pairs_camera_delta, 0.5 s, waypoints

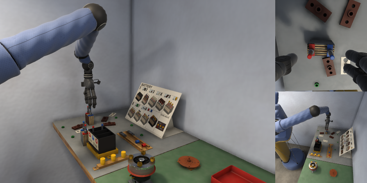R -335 81 1427, -2 98 22, 49 20 -85, 93, tips 0 -58 176, 15 57 178, -15 57 178. Base. Camera 558, 1 -97 -23

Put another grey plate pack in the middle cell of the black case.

position x=-1 y=+77 z=+17 rotation rx=+0.0 ry=-1.0 rz=-0.2 thumb thumb_x=+0 thumb_y=+0 thumb_z=+0 index index_x=+0 index_y=+0 index_z=+0 middle middle_x=+0 middle_y=+0 middle_z=+0 | base forward=+0 left=+0 turn_left=+0.0
